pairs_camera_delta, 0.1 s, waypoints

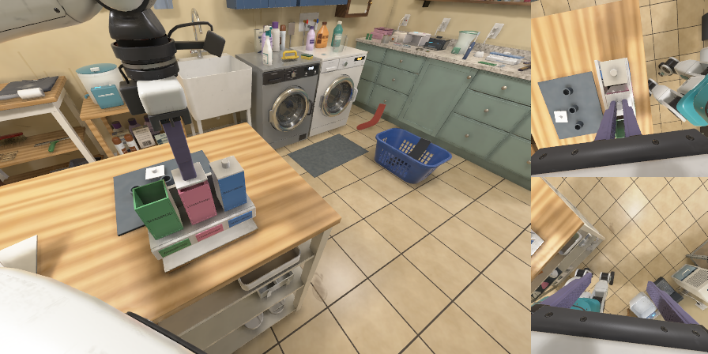R 348 48 160, 0 73 68, 92 27 -28, 128. L -146 -15 383, 0 73 68, 46 61 -65, 14. Head 23 43. Camera 468, 0 -73 -68

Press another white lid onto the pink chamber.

R: position x=+0 y=+0 z=+0 rotation rx=+0.0 ry=+0.5 rz=+0.4 | L: position x=+0 y=+8 z=+7 rotation rx=+0.0 ry=+0.4 rz=-0.3 grip=-7 | head pan=+0.9 tilt=-0.1
